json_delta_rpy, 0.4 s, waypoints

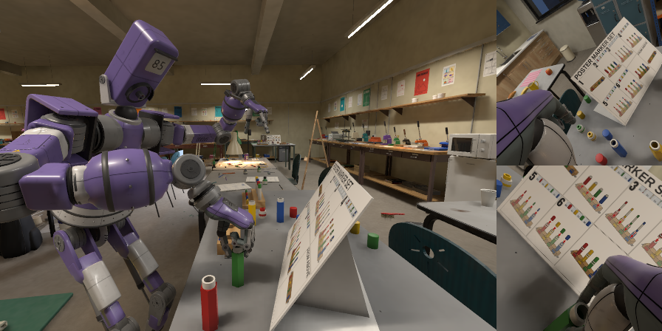R 577 -146 903, 0 0 -100, 93 36 0, 12, tips 15 28 124, 16 66 125, 6 44 72, -10 40 64. L 468 307 1185, 0 0 -100, -94 34 0, 72, tips 15 12 123, 15 -105 124, 6 -43 75, -10 -40 67. Base. Camera 780 -586 1181, -36 92 -15, 93 36 -1

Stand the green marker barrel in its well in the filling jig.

{"right": {"position": {"x": -4.8, "y": 8.6, "z": 23.7}, "rotation": {"roll": 0.0, "pitch": 0.0, "yaw": 2.5}, "grip": 0.00, "thumb": {"thumb_x": 1.0, "thumb_y": 16.2, "thumb_z": -4.7}, "index": {"index_x": 1.7, "index_y": -15.4, "index_z": -4.8}, "middle": {"middle_x": 0.0, "middle_y": 0.1, "middle_z": -4.6}, "ring": {"ring_x": 0.0, "ring_y": 0.0, "ring_z": -4.8}}, "left": {"position": {"x": -0.1, "y": 0.0, "z": 0.0}, "grip": 0.74, "thumb": {"thumb_x": -0.1, "thumb_y": -0.3, "thumb_z": 0.1}, "index": {"index_x": 0.8, "index_y": -0.5, "index_z": 0.4}, "middle": {"middle_x": 0.0, "middle_y": -0.2, "middle_z": 0.0}, "ring": {"ring_x": 0.0, "ring_y": 0.0, "ring_z": -0.1}}}
